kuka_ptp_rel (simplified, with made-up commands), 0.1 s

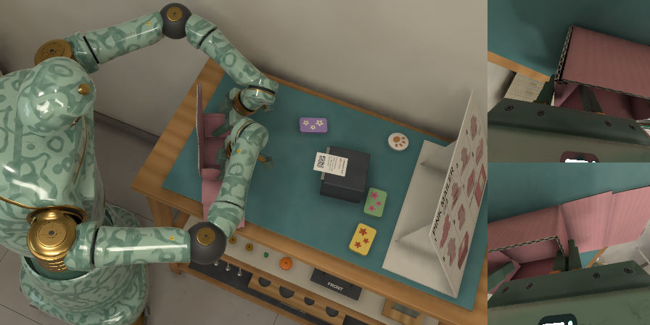R joints 100 11 -87 79 -116 118 36, 494 -11 38, -34 4 -94, -12 -99 0, 3. L joints 113 20 -111 74 -100 127 -3, 499 146 48, -57 10 -82, -14 -99 -2, 44. Torso joints 186. Base. Camera 437 -708 1358, 8 48 -87, 99 -14 1

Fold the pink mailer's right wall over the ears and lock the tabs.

R: GRIP(0.1)
L: PTP_REL {A1 0.10, A2 0.30, A3 -0.36, A4 0.13, A5 -0.15, A6 0.05, A7 -0.51}
L: GRIP(40.9)
